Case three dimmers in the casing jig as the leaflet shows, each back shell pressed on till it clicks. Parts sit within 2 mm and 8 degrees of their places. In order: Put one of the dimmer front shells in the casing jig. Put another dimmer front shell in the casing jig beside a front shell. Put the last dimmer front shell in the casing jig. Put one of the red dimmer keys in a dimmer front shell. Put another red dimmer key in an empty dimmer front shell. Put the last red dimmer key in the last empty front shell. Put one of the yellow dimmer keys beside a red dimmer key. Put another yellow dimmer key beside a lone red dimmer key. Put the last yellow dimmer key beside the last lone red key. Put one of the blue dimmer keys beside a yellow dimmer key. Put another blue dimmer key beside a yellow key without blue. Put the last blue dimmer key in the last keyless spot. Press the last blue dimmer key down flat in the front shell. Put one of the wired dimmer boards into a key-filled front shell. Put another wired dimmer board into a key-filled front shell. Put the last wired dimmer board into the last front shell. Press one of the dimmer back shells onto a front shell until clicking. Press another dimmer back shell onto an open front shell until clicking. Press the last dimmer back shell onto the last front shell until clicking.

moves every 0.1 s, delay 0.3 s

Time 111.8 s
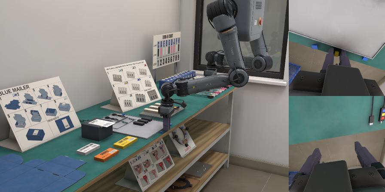C514 R613643862500600500549500587094e676588797 L533668726500600500534500594019e620591714

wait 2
L500495500
L499490503
L494490518
L489493533
L487497537
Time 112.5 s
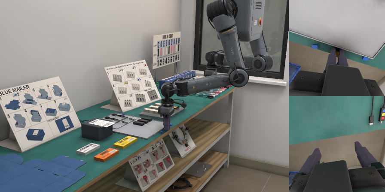C514 R613643862500600500549500587094e676588797 L533667726500600500534500594009e620591714

L488501532
L493504518
L498506506
L500505501
L500503500
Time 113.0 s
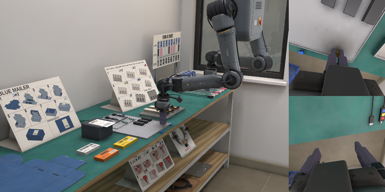C514 R613643862500600500549500587094e676588797 L529664740500600499535501594009e611594710

hold
hold
hold
L501500500500500500509
hold
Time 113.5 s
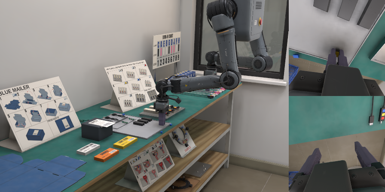C514 R613643862500600500549500587094e676588797 L527666743500600500534500594009e610594711

L500500500
hold
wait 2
L500496500
L500489500
L500488500500505500504
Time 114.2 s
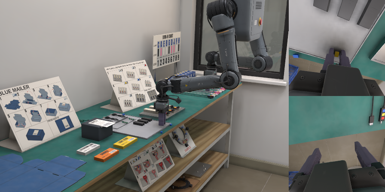C514 R613643862500600500549500587094e676588797 L527666743500600500534500594018e610594711

L500493500500515500500
L500498500500526500500
L500499500500535500500
L499499500500540500500
L499499500500541500500
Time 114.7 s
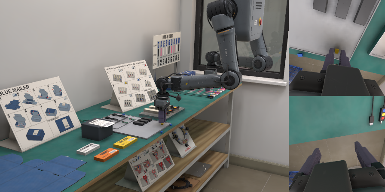C514 R613643862500600500549500587094e676588797 L528662743500600499544500590018e611594710

L500499500500541500500
L500498500500541500500
L500498500500540500500
L500499500500537499500
L500500500500531499500
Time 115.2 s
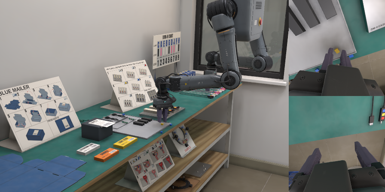C514 R613643862500600500549500587094e676588797 L527662743500600499594501535022e610594709

L500499500501524500500
L500499500500515500500
L500500500500506500500
hold
hold
